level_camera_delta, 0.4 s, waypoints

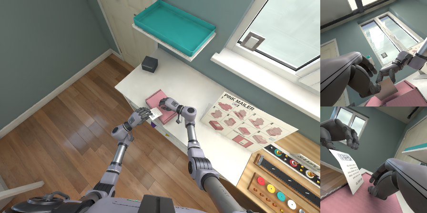R 11 771 300, -58 79 20, -59 -58 57, 9, tips 16 36 123, 22 60 125, 5 60 125, -12 61 121, -31 62 109. L -72 709 212, 74 46 48, -34 88 -33, 28, tips 15 -24 124, 22 -67 125, 5 -67 125, -13 -68 122, -33 -68 109. Base. Head 7 69. Camera 1644, 0 93 36, 100 0 0

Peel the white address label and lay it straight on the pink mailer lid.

R500502500500500500508t498492502i500500500m500500500r500500500l500500500 L500500500500500500501t500500500i500500500m500501500r500501500l500500500 B500500500
